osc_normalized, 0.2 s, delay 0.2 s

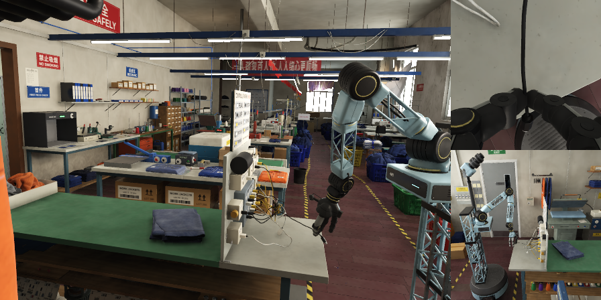R 491 -53 99, 25 -20 -95, -63 -78 0, 0, tips 0 -10 176, 30 95 176, 0 8 179, -30 94 176. Base. Camera 875 1412 702, 4 -99 -15, -100 -5 3

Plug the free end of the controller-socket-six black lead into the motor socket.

[0.040, 0.067, 0.039, -0.053, -0.064, -0.079, 1.00, 0.000, 0.000, 0.000, 0.000, 0.000, 0.000, 0.000, 0.000, 0.000, 0.000, 0.000, 0.000, 0.000, 0.000, 0.000]
